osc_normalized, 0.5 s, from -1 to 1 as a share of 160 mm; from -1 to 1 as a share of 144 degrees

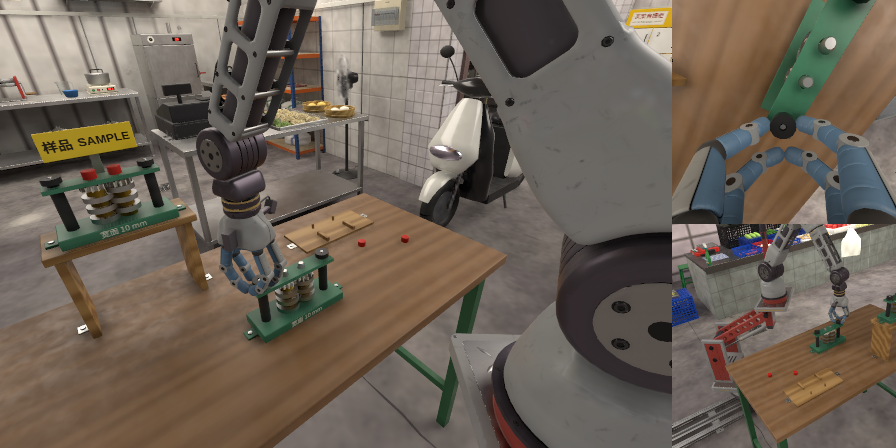R 680 -250 126, 1 0 -100, -95 31 -1, 27, tips 18 -22 147, 18 21 147, -18 8 142, -18 -8 142. Base. Camera 501 223 516, 5 -87 -49, -100 -5 -2

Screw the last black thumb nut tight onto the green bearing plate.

[-0.087, -0.014, 0.050, 0.000, 0.003, 0.371, 0.42, 0.000, -0.039, 0.002, 0.000, 0.030, 0.002, 0.000, 0.092, 0.028, 0.000, -0.093, 0.029, 0.000, 0.000, 0.000]
